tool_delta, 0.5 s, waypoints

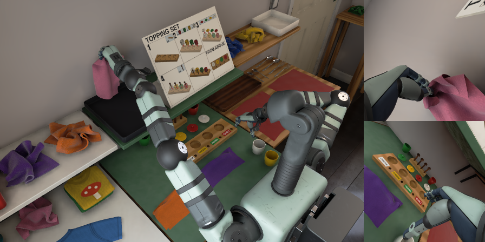R 280 986 983, 0 100 0, -68 0 74, 81, tips 13 -11 103, 18 87 105, 3 90 106, -10 91 103. L -287 585 978, -60 48 65, 31 88 -36, 0, tips 13 -31 105, 17 -42 105, 3 -42 105, -10 -38 102. Base. Camera 1165, -1 69 73, 100 1 0

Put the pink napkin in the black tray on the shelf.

R500500500500500500499t500500501i500501500m500499500r500500500 L501670464432501500501t505462477i498521488m501510494r500500500 B500500500
